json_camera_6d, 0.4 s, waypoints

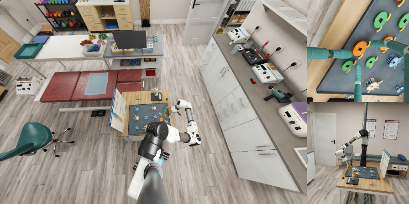R 178 158 1268, -37 49 79, -92 -6 -39, 49, tips 0 -18 168, 32 19 199, -32 19 199. Base. Head -69 61. Camera 2030, 0 -47 -88
{"arm": {"position": [0.178, 0.158, 1.268], "rotation": [0.143, 0.870, -0.472, -0.917, -0.063, -0.394], "gripper": 0.049, "thumb": [0.000, -0.018, 0.168], "index": [0.032, 0.019, 0.199], "middle": [-0.032, 0.019, 0.199]}, "base": [0.000, 0.000, 0.000], "head": [-1.208, 1.072]}

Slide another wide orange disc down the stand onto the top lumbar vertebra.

{"arm": {"position": [0.178, 0.172, 1.293], "rotation": [0.142, 0.870, -0.471, -0.918, -0.063, -0.393], "gripper": 0.049, "thumb": [0.000, -0.018, 0.168], "index": [0.033, 0.019, 0.199], "middle": [-0.032, 0.019, 0.199]}, "base": [0.000, 0.000, 0.000], "head": [-1.209, 1.072]}
